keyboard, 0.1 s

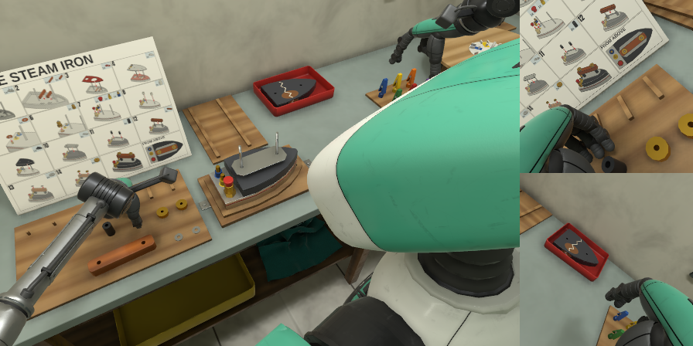R 322 413 652, 0 100 1, -45 -1 89, 96, tips 15 -12 123, 24 106 124, 6 106 125, -10 40 66, -21 40 59. L -282 618 433, 0 100 0, 46 0 -89, 32, tips 15 -23 124, 21 -70 125, 4 -70 125, -13 -71 122, -27 -73 109. Base. Camera 655, -1 75 67, 100 2 0

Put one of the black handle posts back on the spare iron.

-
